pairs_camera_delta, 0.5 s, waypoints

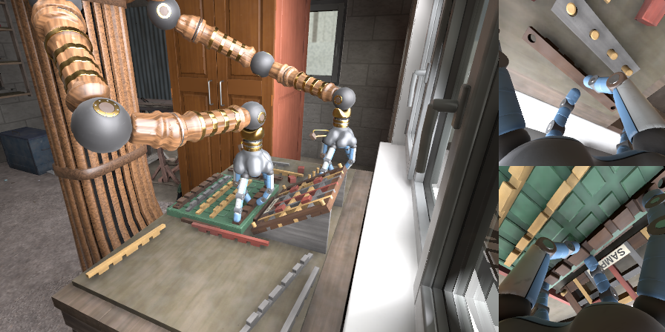R 14 110 981, 2 91 41, 91 15 -39, 19, tips 0 -19 179, 124 0 173, 0 19 179, -119 0 175. L 351 12 1197, 1 93 38, -80 -22 56, 16, tips 0 18 179, 146 0 158, 0 -18 178, -146 0 158. Base. Camera 531, -1 -93 -38

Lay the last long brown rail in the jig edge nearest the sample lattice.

R: position x=+0 y=+1 z=+0 rotation rx=+0.0 ry=+0.0 rz=+0.0 grip=+6 thumb thumb_x=+0 thumb_y=-2 thumb_z=-1 index index_x=-1 index_y=+0 index_z=+0 middle middle_x=+0 middle_y=+3 middle_z=-1 ring ring_x=+0 ring_y=+0 ring_z=+0 | L: position x=+0 y=+0 z=+0 grip=+1 index index_x=+0 index_y=+0 index_z=+0 middle middle_x=+0 middle_y=+1 middle_z=+0 ring ring_x=+0 ring_y=+0 ring_z=+0 | base forward=+0 left=+0 turn_left=+0.0
